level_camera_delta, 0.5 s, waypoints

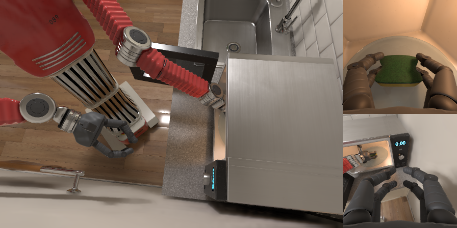R -145 543 95, 80 53 -28, -34 0 -94, 14, tips 18 -15 146, 18 15 146, -18 15 147, -18 -15 146. L 310 784 223, 81 47 -37, -42 1 -91, 69, tips 18 43 147, 18 -43 146, -18 -44 146, -18 41 147. Camera 867, -4 94 33, 100 4 0

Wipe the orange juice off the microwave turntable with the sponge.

R500500500500499500501t500500500i500500500m500501500r500500500 L502500506499498500501t500500500i500500500m500511500r500496499
